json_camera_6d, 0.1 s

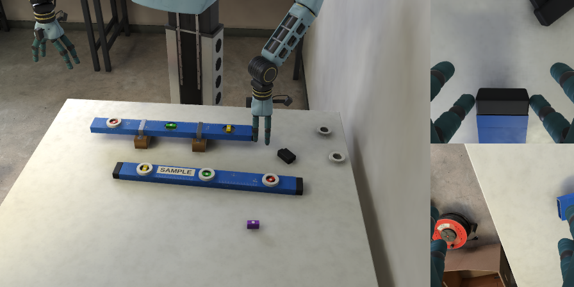R -514 -272 1425, 0 77 63, 93 23 -28, 112, tips 19 -66 131, 19 66 131, -19 66 131, -19 -66 131. L 149 -42 1418, 5 77 63, -9 63 -77, 87, tips 18 52 132, 19 -52 131, -19 -36 133, -19 36 133. Base. Camera 929, 0 -77 -63
{"right": {"position": [-0.514, -0.272, 1.425], "rotation": [0.359, -0.590, 0.723, 0.933, 0.228, -0.277], "gripper": 0.112, "thumb": [0.019, -0.066, 0.131], "index": [0.019, 0.066, 0.131], "middle": [-0.019, 0.066, 0.131], "ring": [-0.019, -0.066, 0.131]}, "left": {"position": [0.149, -0.042, 1.418], "rotation": [0.995, 0.018, -0.100, -0.088, 0.635, -0.767], "gripper": 0.087, "thumb": [0.018, 0.052, 0.132], "index": [0.019, -0.052, 0.131], "middle": [-0.019, -0.036, 0.133], "ring": [-0.019, 0.036, 0.133]}, "base": [0.000, 0.000, 0.000]}

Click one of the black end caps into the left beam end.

{"right": {"position": [-0.514, -0.273, 1.425], "rotation": [0.359, -0.590, 0.723, 0.933, 0.227, -0.278], "gripper": 0.112, "thumb": [0.019, -0.066, 0.131], "index": [0.019, 0.066, 0.131], "middle": [-0.019, 0.066, 0.131], "ring": [-0.019, -0.066, 0.131]}, "left": {"position": [0.178, -0.055, 1.396], "rotation": [0.999, -0.047, -0.012, 0.021, 0.638, -0.770], "gripper": 0.088, "thumb": [0.018, 0.052, 0.132], "index": [0.019, -0.052, 0.131], "middle": [-0.019, -0.050, 0.132], "ring": [-0.019, 0.049, 0.132]}, "base": [0.000, 0.000, 0.000]}
